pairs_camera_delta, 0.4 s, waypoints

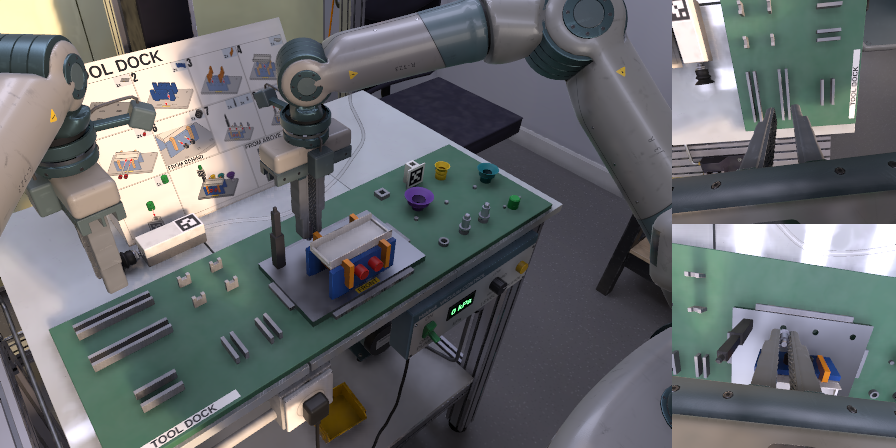R -43 4 840, -1 76 65, 79 -39 47, 13. L -278 61 647, -2 76 65, 66 50 -56, 22. Base. Camera 1485, 2 -76 -65

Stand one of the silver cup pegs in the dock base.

R: position x=-1 y=+14 z=+12 rotation rx=+0.0 ry=-0.1 rz=+0.1 grip=-13 | L: position x=+0 y=+0 z=+0 | base forward=+0 left=+0 turn_left=+0.0
